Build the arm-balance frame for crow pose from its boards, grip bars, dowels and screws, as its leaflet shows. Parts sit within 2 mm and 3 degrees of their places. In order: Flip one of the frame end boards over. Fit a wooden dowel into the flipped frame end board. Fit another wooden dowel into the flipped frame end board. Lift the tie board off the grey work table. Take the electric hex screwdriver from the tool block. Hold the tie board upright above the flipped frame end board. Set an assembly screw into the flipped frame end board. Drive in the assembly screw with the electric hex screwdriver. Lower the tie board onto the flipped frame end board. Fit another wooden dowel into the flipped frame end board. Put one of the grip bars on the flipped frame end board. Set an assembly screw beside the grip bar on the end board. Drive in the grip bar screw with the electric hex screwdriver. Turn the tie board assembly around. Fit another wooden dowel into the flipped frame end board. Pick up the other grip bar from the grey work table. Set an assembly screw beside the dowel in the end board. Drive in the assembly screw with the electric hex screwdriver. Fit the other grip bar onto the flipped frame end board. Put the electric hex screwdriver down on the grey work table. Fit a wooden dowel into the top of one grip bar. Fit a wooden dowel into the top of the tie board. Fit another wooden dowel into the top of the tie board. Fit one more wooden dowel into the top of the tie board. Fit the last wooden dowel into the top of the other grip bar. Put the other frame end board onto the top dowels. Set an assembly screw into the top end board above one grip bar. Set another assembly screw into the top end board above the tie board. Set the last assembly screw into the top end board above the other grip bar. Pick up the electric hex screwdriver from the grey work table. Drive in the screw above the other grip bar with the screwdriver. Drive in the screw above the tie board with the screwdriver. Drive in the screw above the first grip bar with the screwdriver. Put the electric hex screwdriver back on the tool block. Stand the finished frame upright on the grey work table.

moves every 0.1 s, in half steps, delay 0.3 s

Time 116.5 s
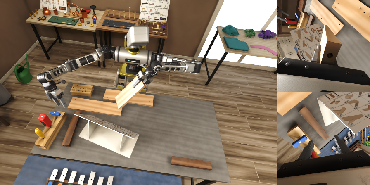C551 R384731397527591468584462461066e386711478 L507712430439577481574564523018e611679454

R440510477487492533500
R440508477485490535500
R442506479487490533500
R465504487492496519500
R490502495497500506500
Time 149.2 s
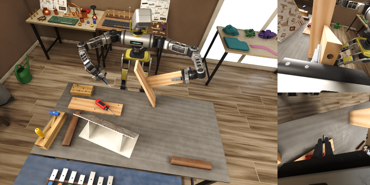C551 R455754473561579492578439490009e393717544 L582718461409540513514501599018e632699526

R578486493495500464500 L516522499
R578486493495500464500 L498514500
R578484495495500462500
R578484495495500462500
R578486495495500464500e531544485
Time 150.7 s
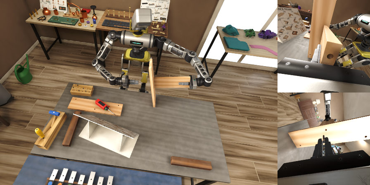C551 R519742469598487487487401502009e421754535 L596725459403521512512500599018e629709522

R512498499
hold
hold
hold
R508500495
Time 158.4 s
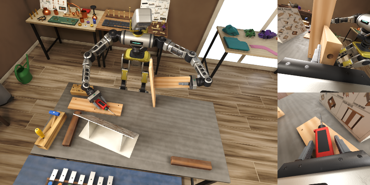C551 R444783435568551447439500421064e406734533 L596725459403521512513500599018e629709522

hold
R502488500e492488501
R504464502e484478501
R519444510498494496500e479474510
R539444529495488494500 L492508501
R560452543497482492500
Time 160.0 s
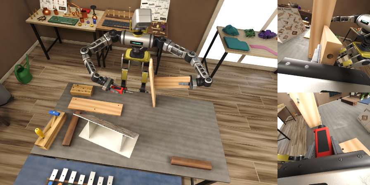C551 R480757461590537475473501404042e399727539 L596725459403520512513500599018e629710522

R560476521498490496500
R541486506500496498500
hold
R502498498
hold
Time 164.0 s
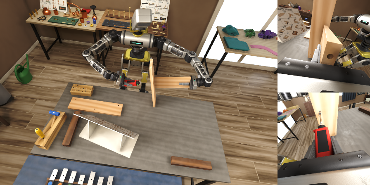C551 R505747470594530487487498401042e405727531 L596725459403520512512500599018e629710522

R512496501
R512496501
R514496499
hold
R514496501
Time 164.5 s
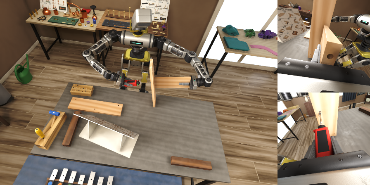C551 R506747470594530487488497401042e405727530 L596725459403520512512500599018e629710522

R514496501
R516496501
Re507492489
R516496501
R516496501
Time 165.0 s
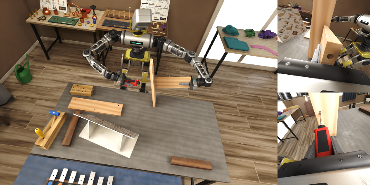C551 R506746470594531487488497401042e406727530 L596725459403520512512500599018e629710522

R518496500
hold
R518496500
R518496500
R518496500
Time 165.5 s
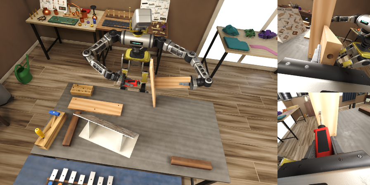C551 R507746470594530487488497401042e406726529 L597725459403520512512500599018e629710522

R518496500
R518496500
R518496500
R518496500
R520496500
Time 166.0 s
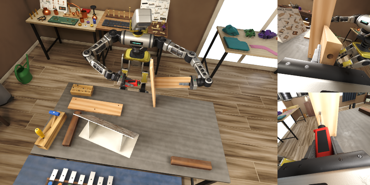C551 R507746469594530487488497401042e406726529 L597725459403519512512500599018e629710522

hold
R520496502
hold
R518496500
R518496500
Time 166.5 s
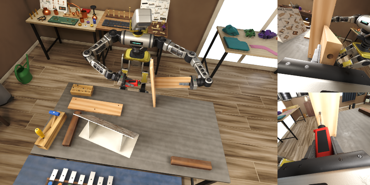C551 R508746469594530487487496401042e406726529 L597725459403519511512500599018e629710522

R520496500
R520496502
R520496502
R520496502
hold
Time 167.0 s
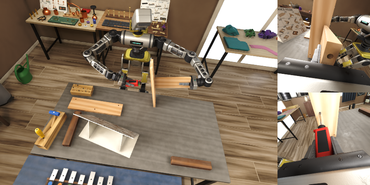C551 R509746469594530487487496401042e407726528 L597725459403519511511500599018e629710522

R520496502
R520496502
R520496502
R520496502
R520496502
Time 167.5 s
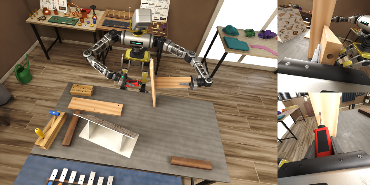C551 R509746469594530486487496401042e407726528 L597725459403519511511500599018e629710522

R522496502
hold
R522496502
hold
R520494502
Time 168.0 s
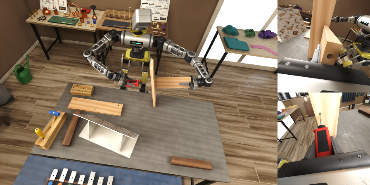C551 R510745469594530486487495401042e407726528 L597725459403519511511500599018e629710522

R520496502
hold
hold
hold
hold
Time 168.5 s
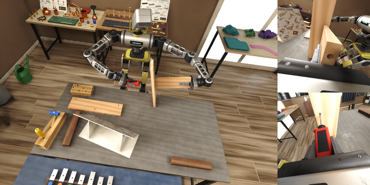C551 R511745469594531486487495401042e408726527 L597725459403519511511499599018e629710522

hold
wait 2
R512498505508498499500
R508500505504500500500
R495502507
R478506506
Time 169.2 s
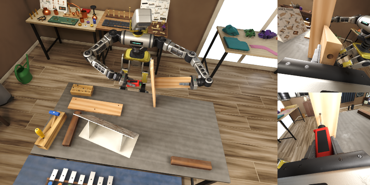C551 R511745468594530485487494401042e408726527 L597725459402519511511499599018e629710522

R464508505
R456510506
R458510506508498499500
R454514498508500501500 L510504501
R438520475507510505500 L490492501499500488500e505500508
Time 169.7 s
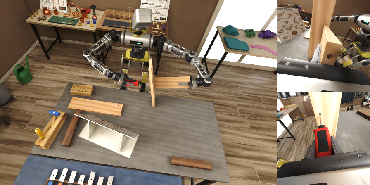C551 R508746470594530484486492401042e406727529 L594725459403520513513500599018e629710522

R422528455505520508500 L460480503496500478500e514492519
R407538444507524507500 L434470508495500468500
R407538442507524507500 L416466509495500462500
R406536440505524510500e491492509 L407470512495500460500
R404538440505526510500e493492507 L405476510495500460500
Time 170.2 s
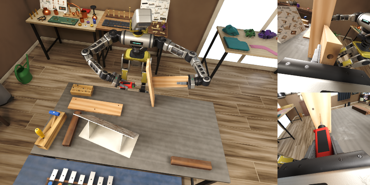C551 R494751465592533479479496402042e401727535 L590723460404525513514500599018e630710524

R407538442505526510500e496496502 L403484511495502460500
R407538444507524509500e502500498 L401492511495502462500
R407536442507524507500e507502491 L401500513495500462500
R409538444505524508500e511504487 L401506513495500462500
R422542453505522508500 L403516513495502462500
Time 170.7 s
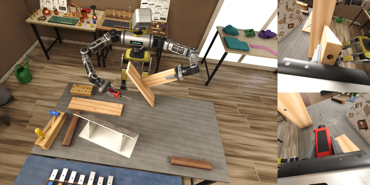C551 R468762449582542461458499409042e399726538 L565715463419558511514500599018e630703524

R439546463503516506500 L403522513495502462500
R466556479502510504500 L405530512495502464500
R489558493 L401532513497502470500e421460449
R500536498 L401536515498502472500e412458454
L405540514498502472500
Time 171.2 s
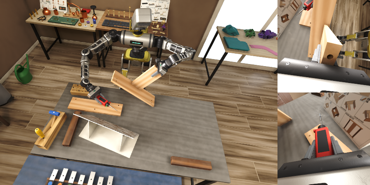C551 R445773436570549448441500419042e403728534 L539716467447584507513500599018e618693510

L407546514497502470500
L413548512496500472500
R500498502 L427542510496500478500
L443532509497502484500
L461524507497502490500
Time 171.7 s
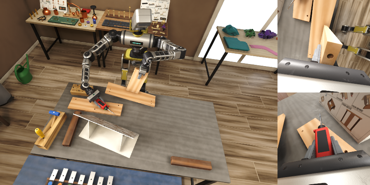C551 R444781435569550447439500421042e406732533 L514728470481598503514499599018e590683497

L472516504497500494500
L482508502498500498500
L490504503500502500500
L496504502
hold
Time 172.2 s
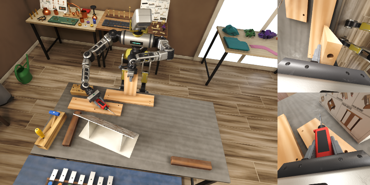C551 R444781435569550448439500421042e406732533 L500738472500600500513500599018e569683493

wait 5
R498496500
hold
hold
hold
R500502500
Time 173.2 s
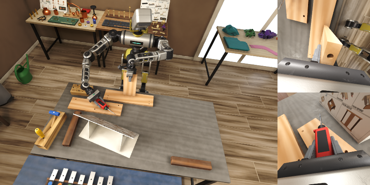C551 R444781435569550448439500421042e406732533 L499738472500600500513500599018e568683493

R500506502
R502510502
R502508502498500500500
R500504500
R498500500
hold
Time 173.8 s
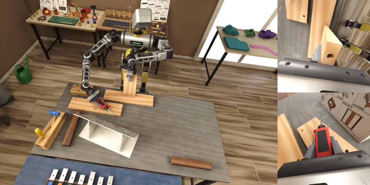C551 R444783435569550448439500421042e406733533 L499738472500600500513500599018e568683493

R498500500500500500500
hold
R500500500500500500524 L498504502500502498524
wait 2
L500504502
R500498500 L500498502
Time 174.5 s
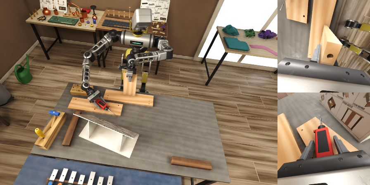C551 R444783435568551447439500421066e406733533 L499738472500600500513500599036e568683493

R500476500 L500458502e497476508
R498452502500500502500 L500414500500500500500e493456517
R493450509503498506500 L500394500e490452519
R485460515505498510500 L502400500e486456519
R474474524508496517500 L500432500
R465488535510492525500 L506468501
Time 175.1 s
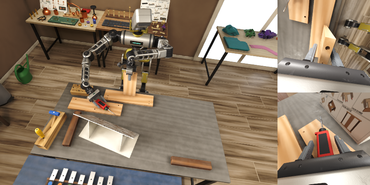C551 R444778435568551447439499421066e404730534 L499729472500600500514500599042e567678495

R461496542513490529500 L534482495
R460498544513490529500 L565480490
R458496544513492529500e481460516 L579478489
R456496544513492531500e483460516 L575480489
R456498544513492531500e485466517 L546488494
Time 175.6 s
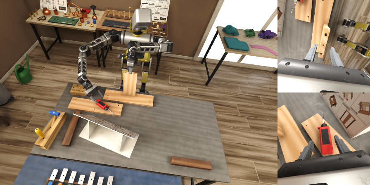C551 R436772443560567455444495417066e397720538 L502713472500600500514500599042e568671498

R459498540509486531500e489476515
R474498524492462529500e495486508
R491500509474436528500
R500500500466424527500
R502500500466424527500
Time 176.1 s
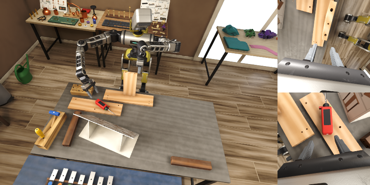C551 R425771455541585468454489412066e393711543 L516709470500600500514500599042e580671499

R500500500466424527500
R502500500464422527500
R500500498464422527500e500500500
R500500500466422527500
R500500500464422525500
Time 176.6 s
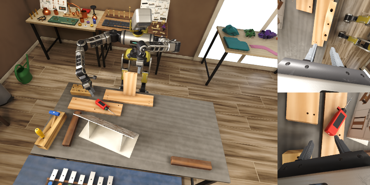C551 R424771456539587470523459412066e392712543 L516709470500600500514500599042e580671499

R496500504468426525500
R481498518488450527500
R465496533506476528500
R458494544514488527500
R456496546518488526500
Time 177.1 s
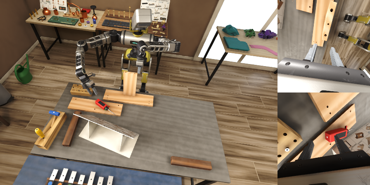C551 R423771456539587470582452468066e392713544 L516709470500600500514500599042e580671499

R458494544518488526500
R458494544516490525500e495476507
R456494544516490525500e495480510
R457496542516488525500
R469516533514490521500
